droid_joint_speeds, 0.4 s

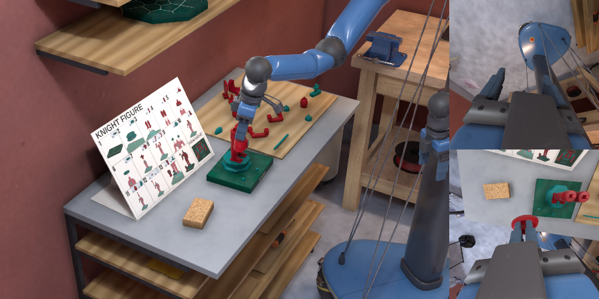R joints -23 44 62 -9 -99 51, 666 -6 1108, 17 -10 -98, -51 -86 0, 11. L joints -2 -49 144 0 -99 2, 133 216 1009, -7 1 -100, 0 -100 -1, 78. Torso joints 845. Base. Camera 1254 1501 2170, -28 -77 -57, -94 33 1

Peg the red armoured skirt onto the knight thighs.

[-0.01, 0.01, -0.01, -0.01, 0.00, 0.01, 1.00, 0.08, 0.00, 0.00, 0.00, 0.01, -0.08, 0.17, 0.000, -0.046, -0.042, -0.398]
